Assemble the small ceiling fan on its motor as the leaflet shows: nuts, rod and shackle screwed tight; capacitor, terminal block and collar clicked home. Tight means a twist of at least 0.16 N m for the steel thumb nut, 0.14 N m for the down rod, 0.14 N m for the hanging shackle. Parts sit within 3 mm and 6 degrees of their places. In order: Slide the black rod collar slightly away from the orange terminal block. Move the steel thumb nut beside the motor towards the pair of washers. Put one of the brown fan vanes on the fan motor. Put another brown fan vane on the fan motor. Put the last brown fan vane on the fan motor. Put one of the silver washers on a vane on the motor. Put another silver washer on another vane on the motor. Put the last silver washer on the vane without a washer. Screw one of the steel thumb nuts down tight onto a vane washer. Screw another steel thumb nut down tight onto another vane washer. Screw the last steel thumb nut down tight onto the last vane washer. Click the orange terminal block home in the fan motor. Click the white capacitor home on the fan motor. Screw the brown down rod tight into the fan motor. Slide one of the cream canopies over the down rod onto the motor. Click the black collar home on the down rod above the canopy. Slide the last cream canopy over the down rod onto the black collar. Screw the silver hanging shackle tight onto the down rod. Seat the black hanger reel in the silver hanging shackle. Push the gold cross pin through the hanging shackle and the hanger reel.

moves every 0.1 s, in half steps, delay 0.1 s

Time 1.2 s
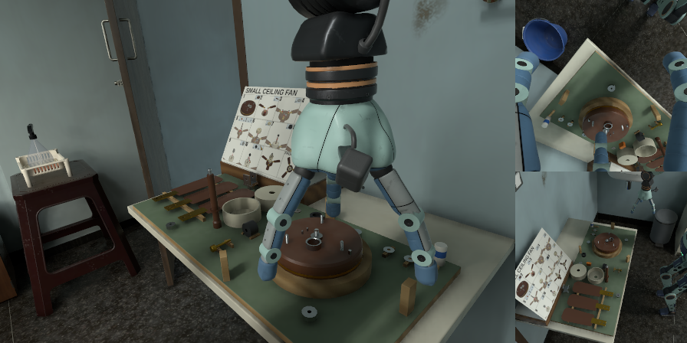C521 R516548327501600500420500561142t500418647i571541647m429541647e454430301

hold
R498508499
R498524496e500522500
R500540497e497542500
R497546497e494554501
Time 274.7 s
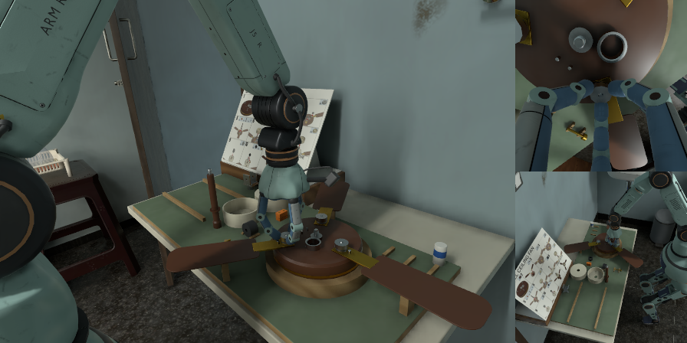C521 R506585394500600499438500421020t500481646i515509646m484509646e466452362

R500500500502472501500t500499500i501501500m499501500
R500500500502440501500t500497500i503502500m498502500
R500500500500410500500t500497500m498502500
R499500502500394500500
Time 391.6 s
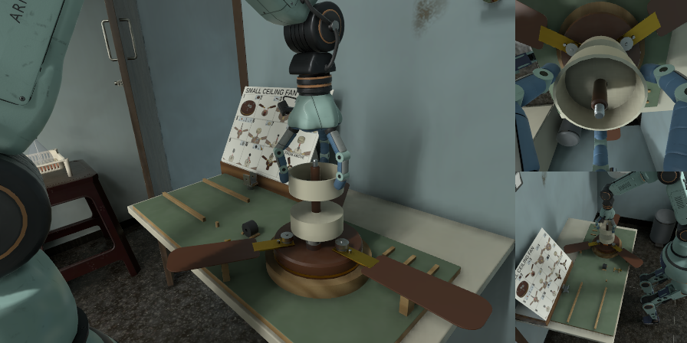C521 R521556397500600501600500508101t500441647i550528647m448529646e462447354

Rt500494500i506504500m495503500
Rt500497500m498502500
Ri503502500
hold
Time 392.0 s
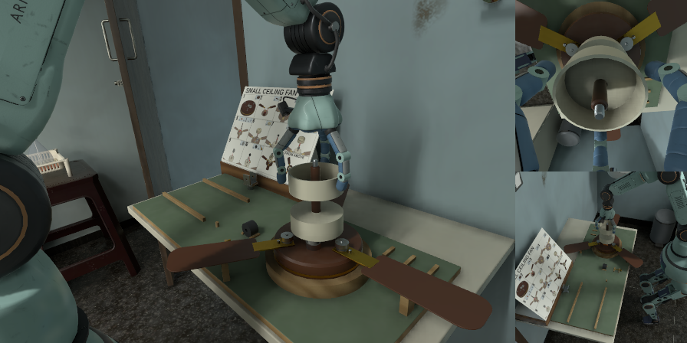C521 R521556397500600500600500508112t500436647i556532647m444532647e462447354

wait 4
R500494500
R500488500
R500478500
R500474500
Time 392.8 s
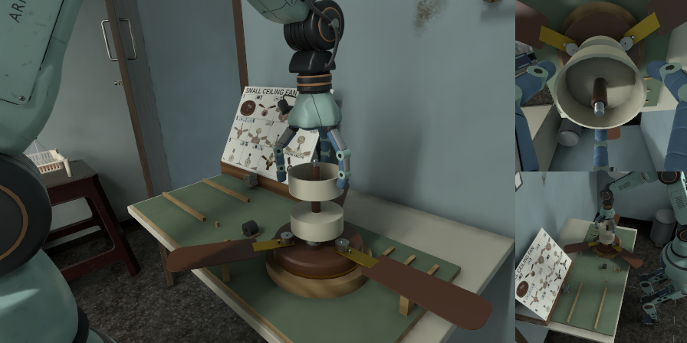C521 R521554397500600500600500508112t500436647i556532647m444532647e461446353

R500482500
hold
hold
hold
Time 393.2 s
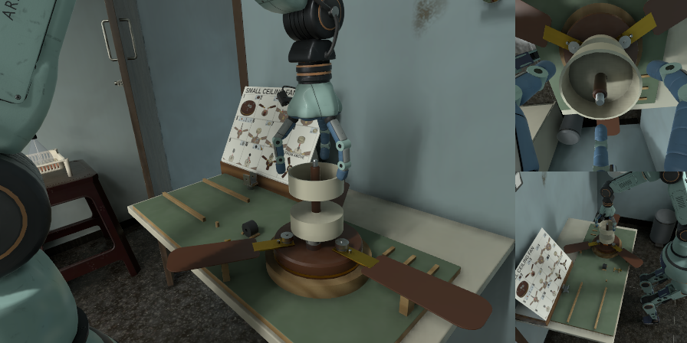C521 R521551397500600500600500508112t500436647i556532647m444532647e460446353

R500478500
R500456500
R500450500
R500458500
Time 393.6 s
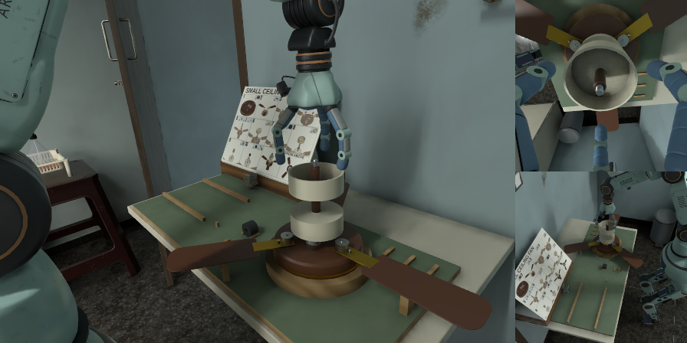C521 R521544397500600501600500508112t500436647i556532647m445532647e457444351

R500474500
hold
hold
hold
B500501500
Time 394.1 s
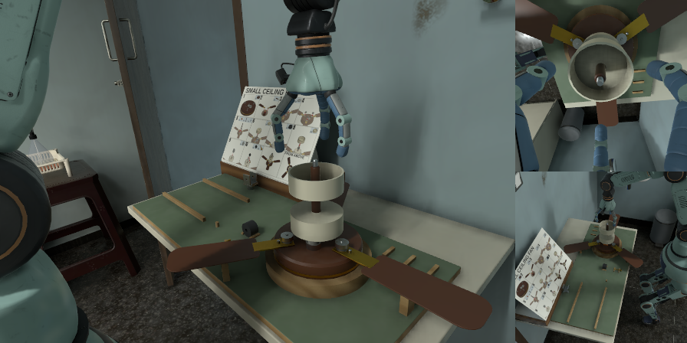C521 R521540397500600501600500508112t500436647i556532647m445532647e456444350

B501505500
B502510500
B503515500
B504520500
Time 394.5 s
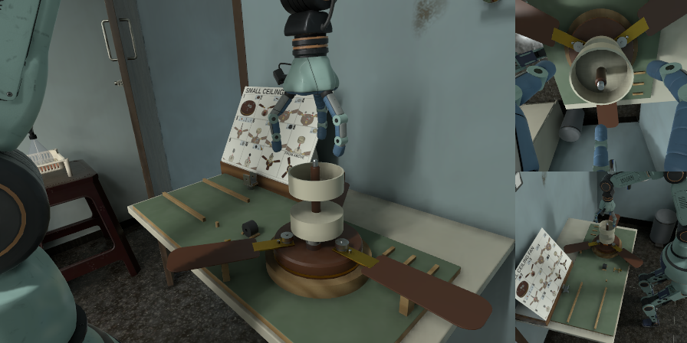C521 R518540401500600501600500508112t500436647i556532647m445532647e454444353

B505525500
B506528500
B507532501
B507534501
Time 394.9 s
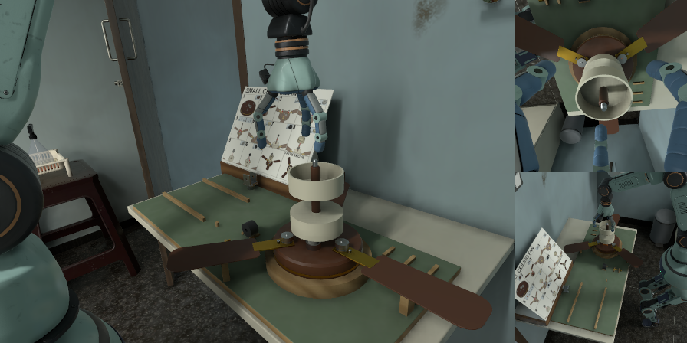C521 R511540409500600501600500508112t500436647i556532647m445532647e446444362

B507536500
B507536500
B507536500
B507536500
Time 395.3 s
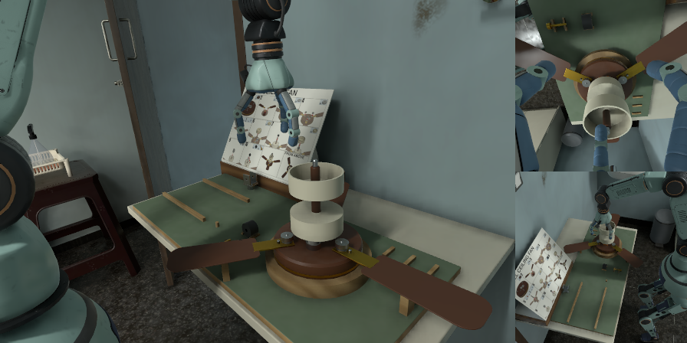C521 R500540422500600501600500508112t500436647i556532647m445532647e435444374

B507535500
B507533501
B506530501
B505526500
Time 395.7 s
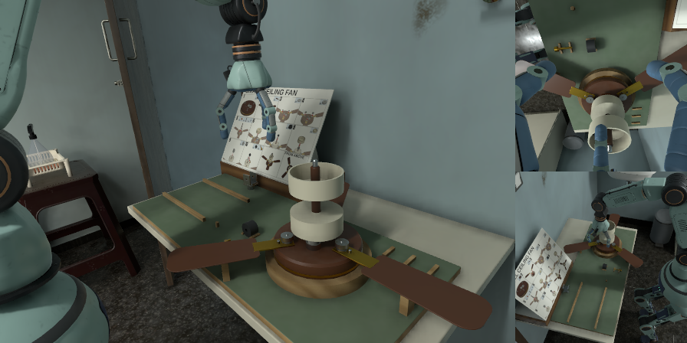C521 R490540433500600500600500508112t500436647i556532647m445532647e426444385

B504521500
B504517500
B503512500
B501507500
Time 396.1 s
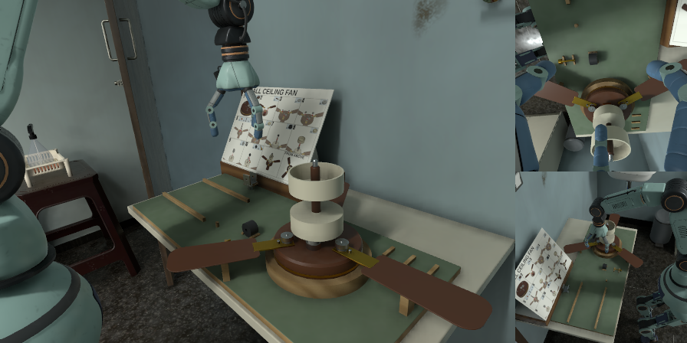C521 R485540439500600500600500508112t500436647i556532647m445532647e421444391

hold
hold
hold
hold
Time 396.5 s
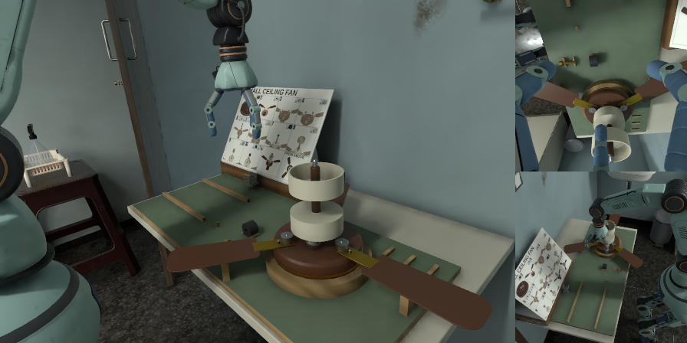C521 R485540439500600501600500508112t500436647i556532647m445532647e420444392

hold
hold
hold
R499510514500496500500t500511500i492495500m509495500
R497522529499492502500t500513500i490494500m511494500
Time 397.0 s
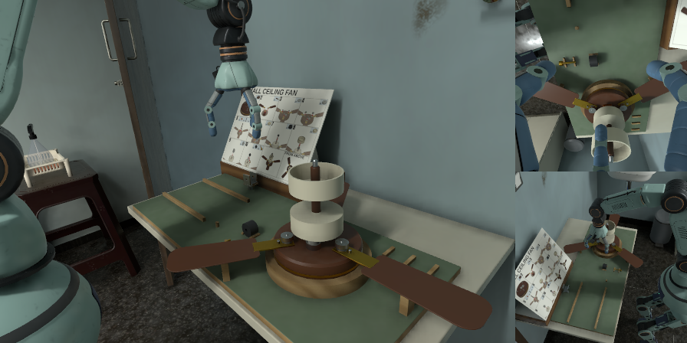C521 R485541439500600501600500508111t500436647i555532647m445532647e421444392

R499530540499490502500i490494500m511494500
R498534547500486500500i490494500m511494500
R496542553501482498500t500502500i490494500m510494500
R495546560501478498500t500503500i489494500m510494500
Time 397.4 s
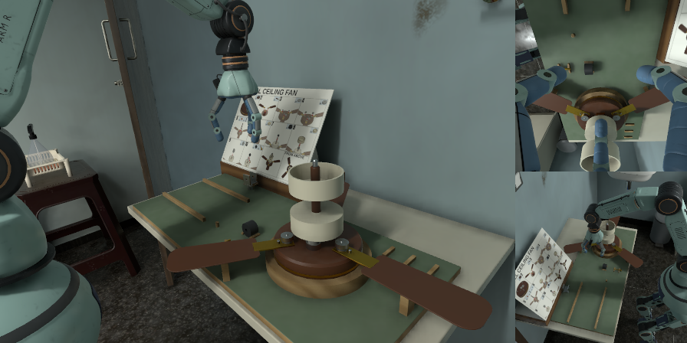C521 R484548449499600500598501518084t500449647i543525647m458524647e425448399

R496548566500476500500t500506500i491495500m504497500
R496550566500474500500t500511500i495498500m504497500
R495550563503474500500t500508500i499500500m501500500
R494550565503472500500t500503499i494497499m507496499
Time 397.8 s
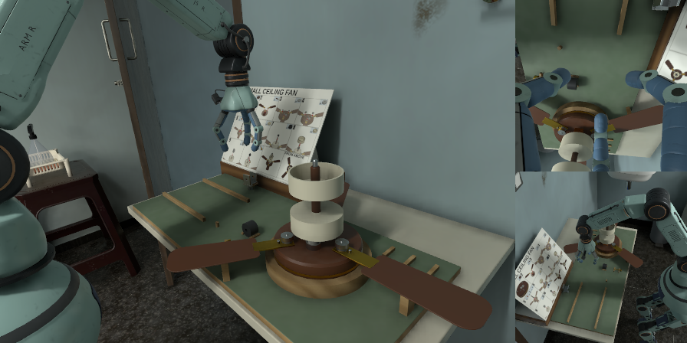C521 R483560464500600499593500538064t500458647i534520647m465520647e430456409

R496550566500472500500t500505500i498499500m503499500
R496550566500472500500t500504499i496498499m504498499
R496548566503474500500t500504500i501500500m499500500
R495548563503474500500
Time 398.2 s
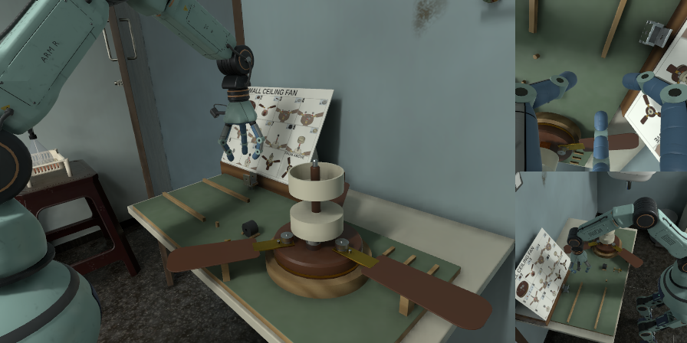C521 R482569477500600499584501554057t500462646i531518646m469518646e435466420

R495548560501476498500
R496546559501478498500
R497540552502482501500
R496534546502486501500
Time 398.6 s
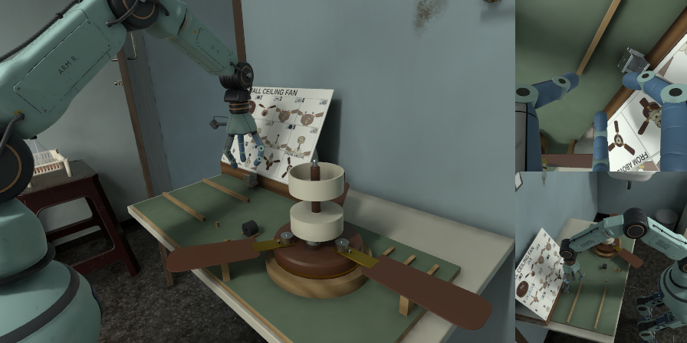C521 R481579490500600499573501568057t500463646i532518646m468518646e437477429

R497526536501492498500
R497520526501494498500
R499512514
hold
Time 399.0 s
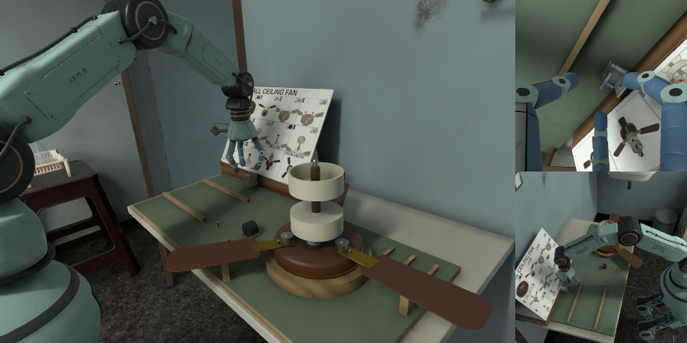C521 R480584497500600499569500573057t500463646i532518646m468518646e438483433

hold
hold
R500520500500502500500
R497540500
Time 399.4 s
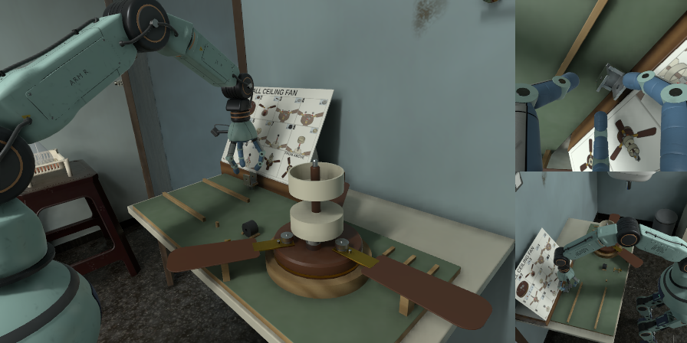C521 R480585497500600500569500572057t500463646i532518646m468518646e438483433

R497550500500502500500
R500548500
R500540500
R500530500
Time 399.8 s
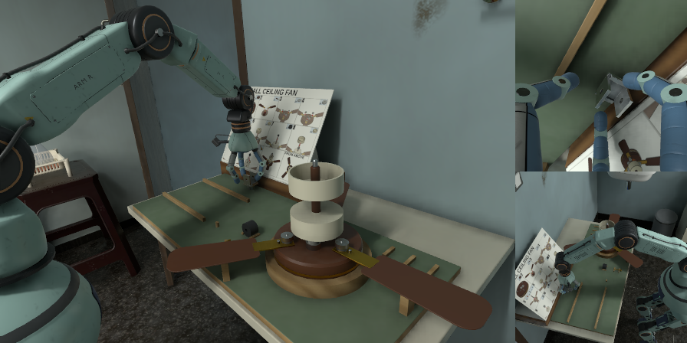C521 R480595497500600500570500572057t500463646i532518646m468518646e439489435

R500516500
R500506500
hold
hold
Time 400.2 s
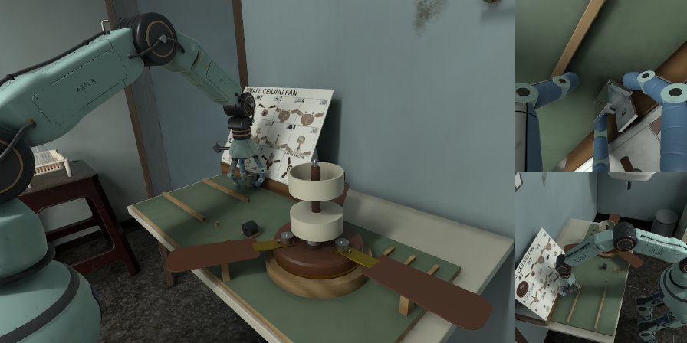C521 R480598497500600500570500572057t500463646i532518646m468518646e439490436

Rt500505500i496498500m504498500
R497500500
Rt500505500
Rt500504500i496498500m504498500
hold
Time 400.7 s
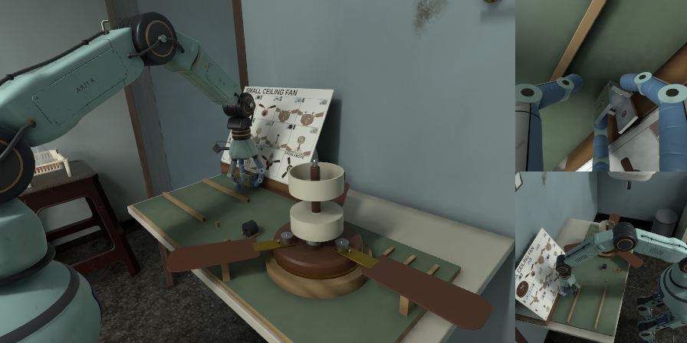C521 R479598497500600500570500572049t500468646i528516646m471516646e439490436

Rt500503499i497498499m504498499
Rt500505498i493496498m507496498
Rt500507497i490495496m510495496
hold
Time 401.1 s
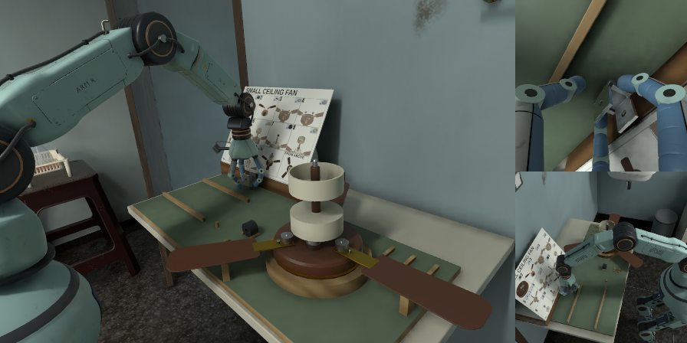C521 R480598497500600500570500572041t500473645i526514646m473514646e439490436

Rt500505499i490496497m511496497
hold
hold
Rt500492503i500504501m501503501
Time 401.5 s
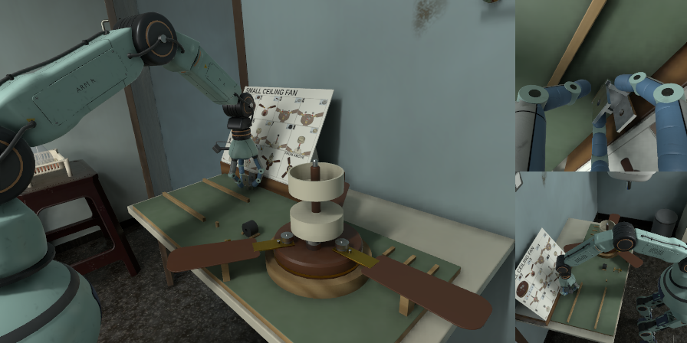C521 R480598497500600500570500572035t500479644i526511645m474511645e439490436

Rm501504501
Rt500497502i497502500m503502500
Rt500505499i492498498m507498498
Rt500509497i488495496m512495496
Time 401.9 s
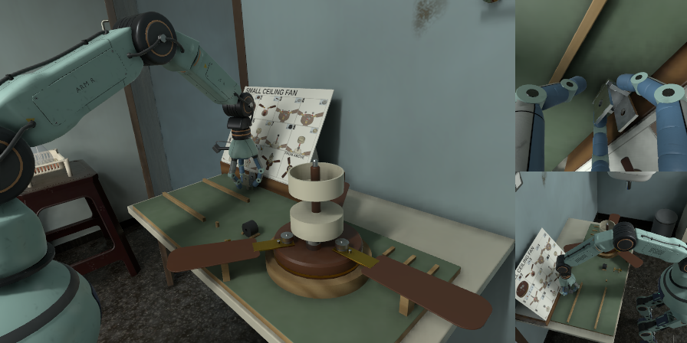C521 R479598497500600500570500572041t500473646i526514646m473514646e439490436

Rt500508497i488495496m512495496
hold
hold
hold
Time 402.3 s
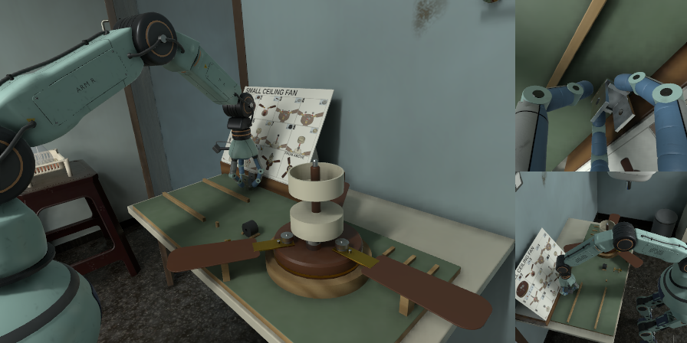C521 R480598497500600500570500572033t500482643i525511646m474511646e439490436

hold
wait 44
R498498499
R497496497
R494496495
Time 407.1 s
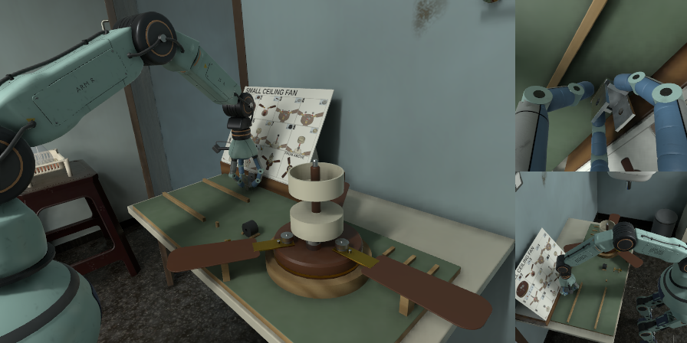C521 R479598497500600500570500572033t500482643i525511646m474511646e439489436

R489496491
R486498486t500499500
R484498485
R483500486
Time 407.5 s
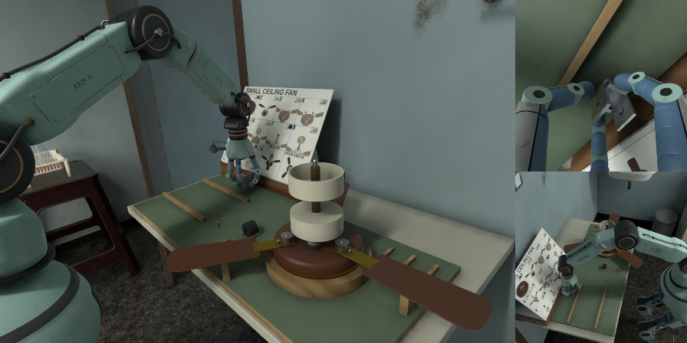C521 R476598494500600500570500572033t500481643i525511646m474511646e438486434

R484500487
R489502491
hold
R498502499
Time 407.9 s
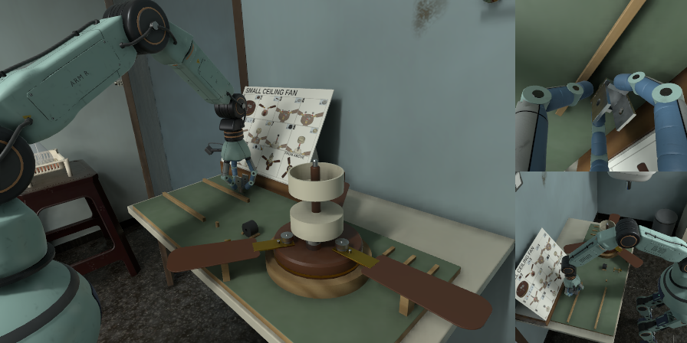C521 R474598493500600500570500572033t500481643i525511646m474511646e437484434

R500502500
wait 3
Rt500496502i493500498m507500498
Rt500487503i502505500m499505500
Rt500482503i507508501m493508501
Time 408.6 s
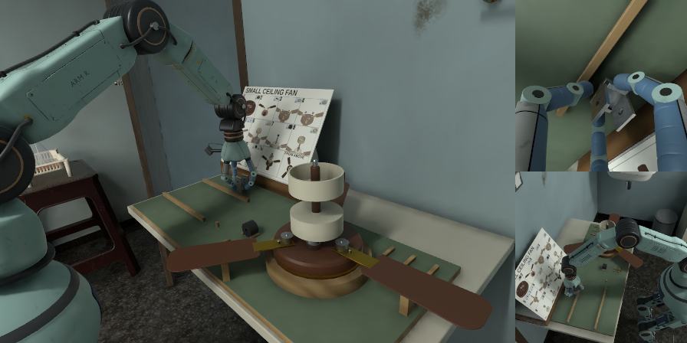C521 R474598493500600500570500572035t500479644i526510646m474510646e437484434

Rt500485502i508509501m492508501
Ri507507501m493507501
Ri503503500m497503500
hold
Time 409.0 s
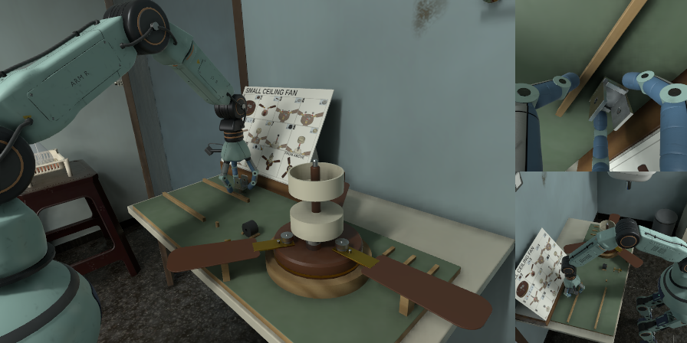C521 R474598493500600500570500572060t500462647i533519647m467519647e437484434

hold
Ri500499500
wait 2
R503494503500492500500
R508488506500480500500
R509486508500454500500
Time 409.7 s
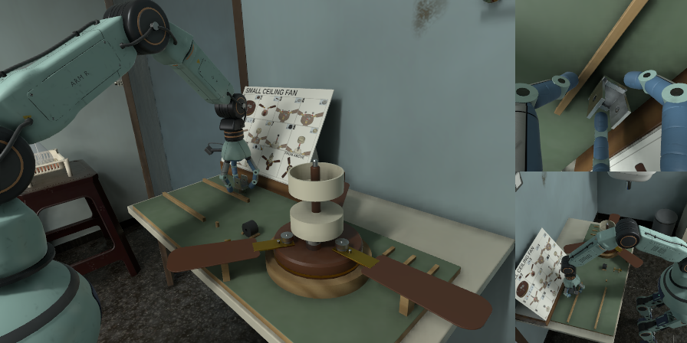C521 R475597494500600500561500579060t500462647i534519647m467519647e437484434

R507486508500426500500
R503492505500406500500
R502498501500396500500
R500502500500388503500
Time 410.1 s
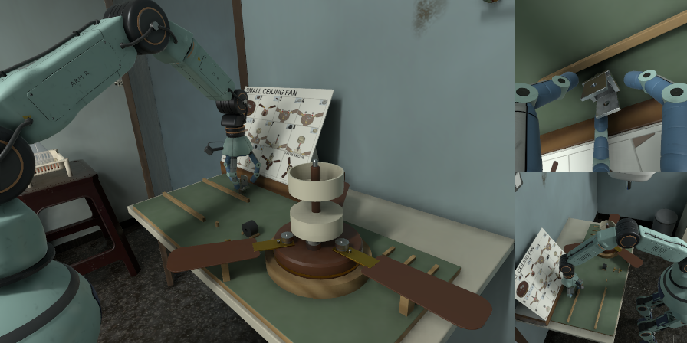C521 R476595494501600500505500600060t500462647i534519647m467519647e437484434

R500504500500390503500
R500510500500402500500
R500512500500422500500
R500512500500450500500
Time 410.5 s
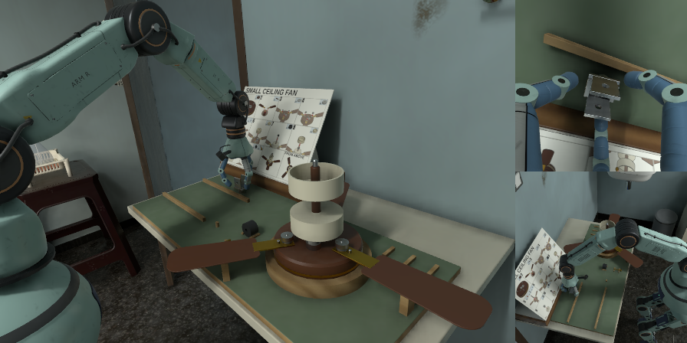C521 R476597494500600500438500578060t500462647i534519647m467519647e437485434

R500508500500476500500
R500504500
hold
hold
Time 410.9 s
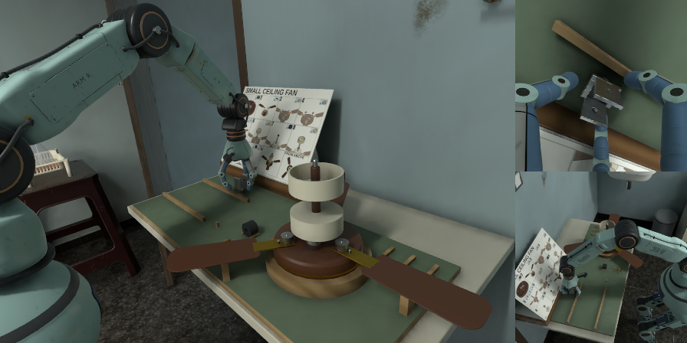C521 R476598494500600500430500571060t500462647i534519647m467519647e438486435

R501500498500498500500t500512500i489495500m510494500
hold
Rt500512500i489494500m510494500
R500502500i495497500m505497500
Rt500501500i499499500m501499500
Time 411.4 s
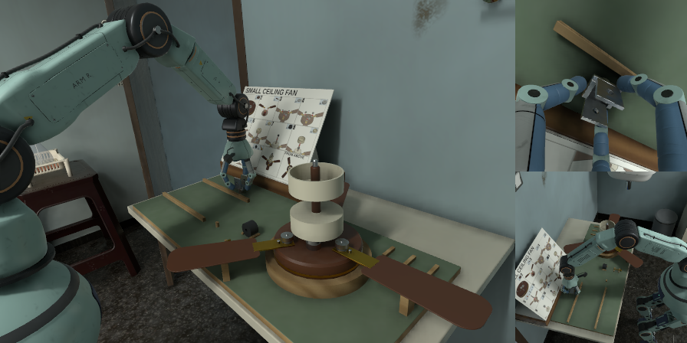C521 R476598494500600500429500570038t500474647i523514647m475514647e438486435

R498504499t500505498i495497498m506497498
Rt500509496i489494495m512494495
Rt500512495i485492493m516492493
R500502500m516491493
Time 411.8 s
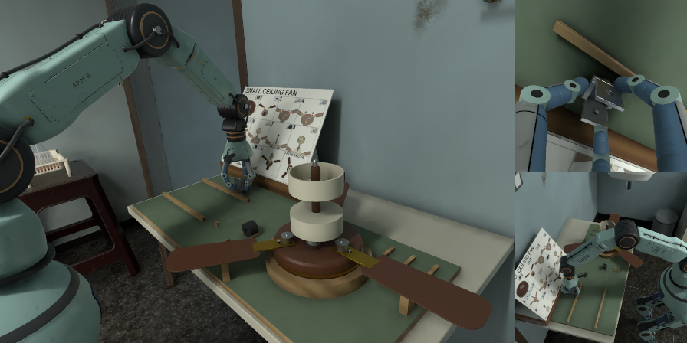C521 R476599494500600500429500570034t500476646i522512646m477513646e438486435

hold
Ri485493494m516492493
R500500500t500511495i485492493
R500496500
R502472494
R507446485
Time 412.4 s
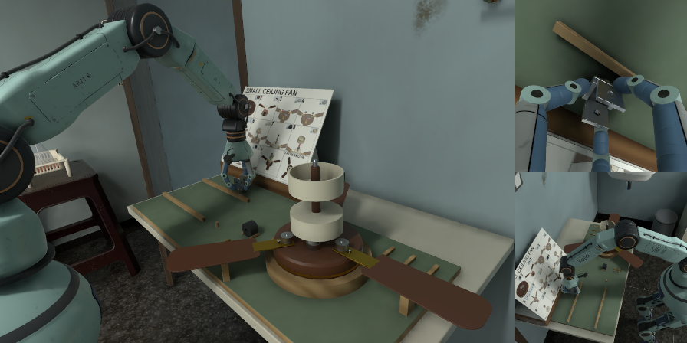C521 R476597494500600500429500570033t500477645i522512646m477513646e437484434

R519434461
R530432434500502500500
R541434415
R544438407500502500500t500510496i484493493
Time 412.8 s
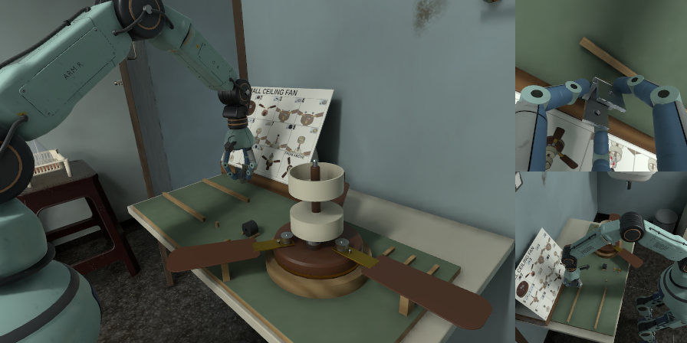C521 R482582481500600500430500571033t500477645i522512646m477513646e437472424

R545442403
R545444403499504502500
R546442401
R546442401
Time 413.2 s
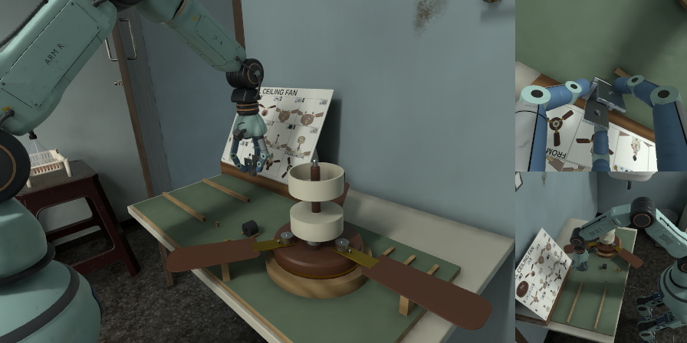C521 R492570460500600501431499573033t500477645i522512646m477513646e437461410

R545444403498502499500
R545444403498504499500
R547442404497504500500
R547442404499504502500
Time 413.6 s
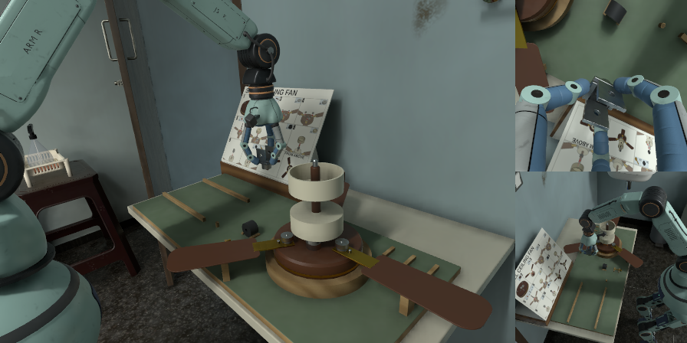C521 R501559441500600501433500574033t500477645i522512646m477513646e436454399

R548444402
R545444403498502499500
R545444403i484494493m517492492
R547444404497502500500
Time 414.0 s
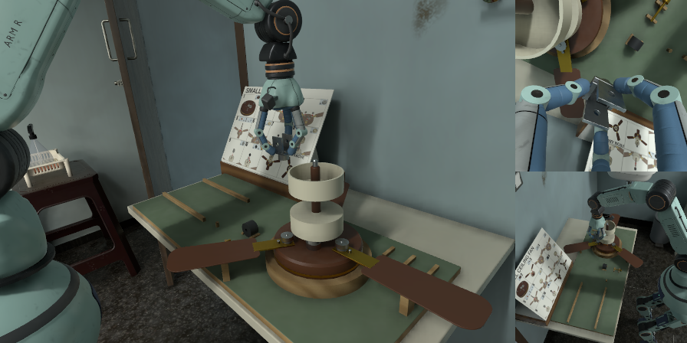C521 R511547420500600501434500575033t500477645i522512646m477513646e436450390

R543452409499504502500
R540464419
R531484435
R520504457
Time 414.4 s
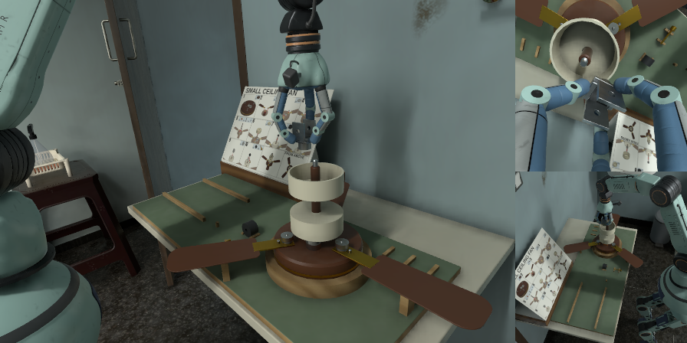C521 R520538401500600501435499576033t500477645i522513646m477513646e439450384

R510510478
hold
hold
hold
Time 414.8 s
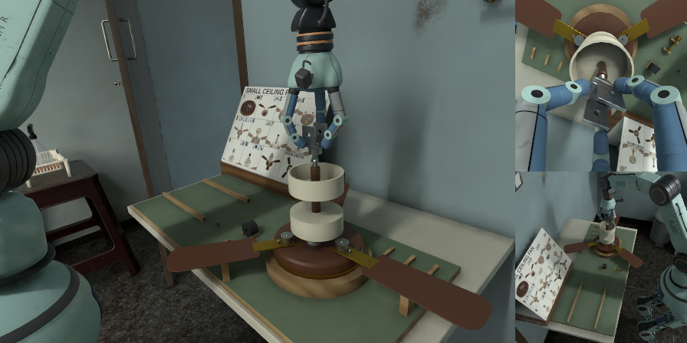C521 R522539397500600500435500576033t500477645i522513646m477513646e440451383

R501506498498490499500
R500512497500480500500
R498510499500486500500
R500504500500494500500t500509497i483495493
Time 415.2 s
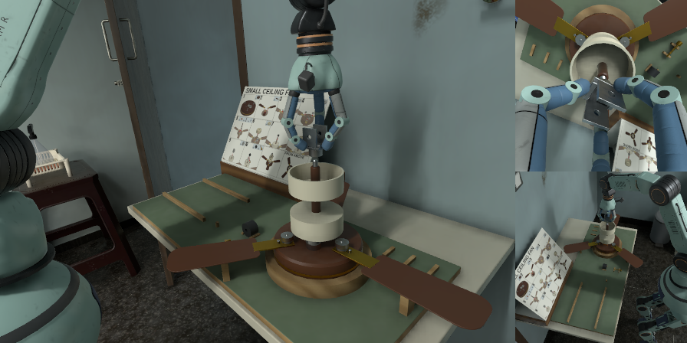C521 R522541396500600500429500570033t500477645i522513646m477513646e440451384

hold
hold
hold
R500502500m518493492
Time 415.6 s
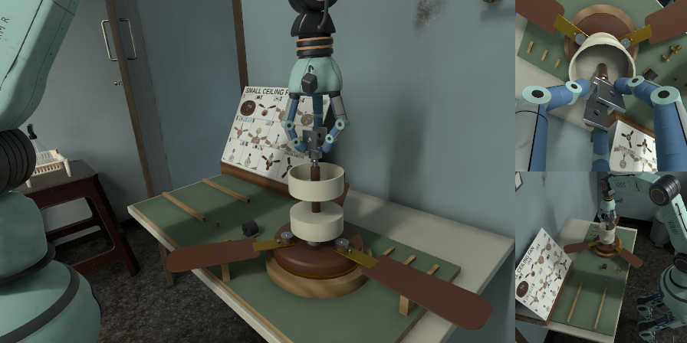C521 R522541397500600500428500569033t500477646i521513646m477513646e440451384

R500506500
R500510500
R500510500
R500512500
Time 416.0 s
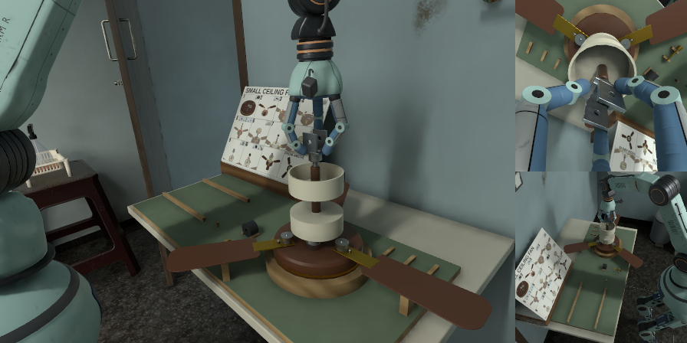C521 R522543397500600500428500569033t500478646i521513646m477513646e441451384

R500512500
R500510500
R499506502
R500500500
R502500501
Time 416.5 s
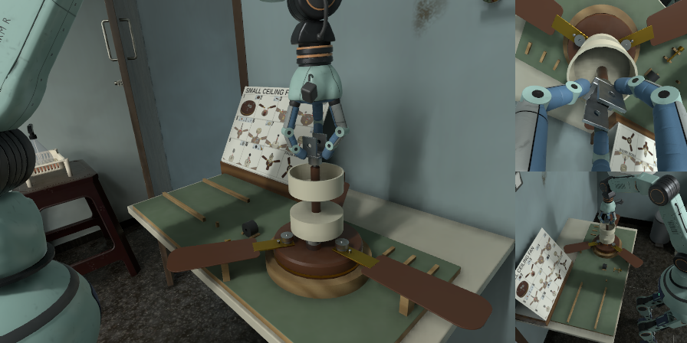C521 R522544396500600500428500569033t500478646i522513646m477513646e441452384

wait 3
Ri483494492m518494492
R500500500500502500500
R499500502500532500500
R499500502500574500500
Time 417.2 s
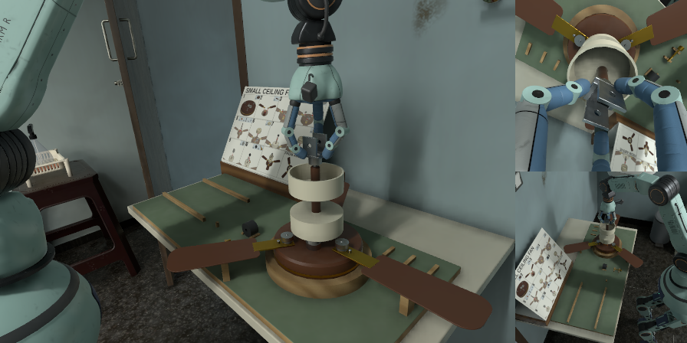C521 R522544396500600500435500576033t500478646i522513646m478514646e441452384

R497500500500598500500
R497500500500604500500
R499500502498604499500
R499500502498604499500
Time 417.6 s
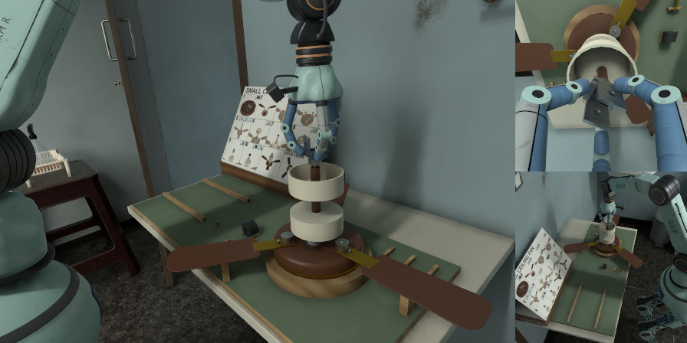C521 R521544396500600500504500600033t500478646i522513646m478514646e441451384

R497500503500606500500
R497500503500606500500
R500502503500606500500
R500500503500604500500
